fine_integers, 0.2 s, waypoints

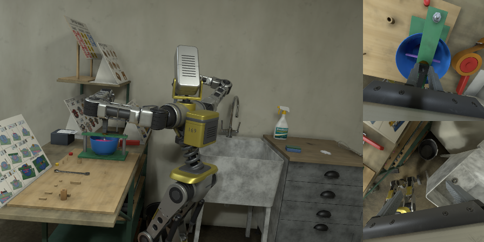R 308 -349 298, 0 0 -100, 0 -100 0, 110. L 469 163 165, 0 0 -100, 60 -80 0, 23. Base. Camera -757 1244 580, 54 -82 -20, -82 -56 9
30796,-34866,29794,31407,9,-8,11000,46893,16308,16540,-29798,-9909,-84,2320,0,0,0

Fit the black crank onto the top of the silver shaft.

30799,-34869,29793,31409,10,-13,11000,46893,16309,16240,-29794,-9912,-75,10,15,0,4
